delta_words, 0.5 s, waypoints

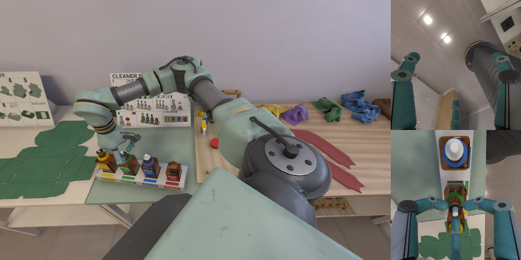R -275 500 329, 1 100 0, -62 0 -78, 32, tips 0 -25 132, 20 12 132, -21 12 132. L -483 311 -246, 1 100 0, 14 0 99, 142, tips 0 82 147, 71 -41 147, -71 -41 147. Base. Head -52 47. Camera 659, 0 74 68, 100 0 0

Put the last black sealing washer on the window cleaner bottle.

R right 13 up 27 away 7 tipaway 0 open 2t500499500i501501500m499501500 L right 0 B500500500 E501500
